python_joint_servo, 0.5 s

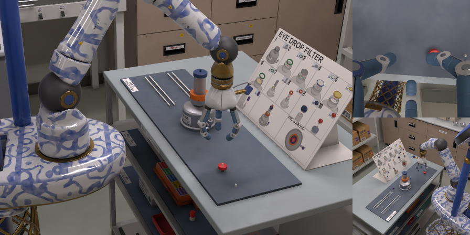R joints -25 27 -35 109 20 50 82, 489 -22 103, 0 1 -100, -21 -98 -1, 50, tips 0 -33 146, 28 16 147, -28 16 146. Torso joints 488. Base. Camera 103 -1398 949, 16 86 -49, 98 -17 2
arm.servo_j([-0.438, 0.464, -0.612, 1.908, 0.354, 0.874, 1.426])
arm.gripper.move(0.050)
arm.move_thumb(0.000, -0.033, 0.146)
arm.move_index(0.028, 0.016, 0.147)
arm.move_middle(-0.028, 0.016, 0.146)
torso.move(0.488)
base.move(0.000, 0.000, 0.000)

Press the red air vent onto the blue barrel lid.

arm.servo_j([-0.281, 0.555, -0.572, 1.910, 0.423, 0.791, 1.256])
arm.move_thumb(0.000, -0.033, 0.147)
arm.move_index(0.028, 0.016, 0.146)
arm.move_middle(-0.029, 0.016, 0.146)
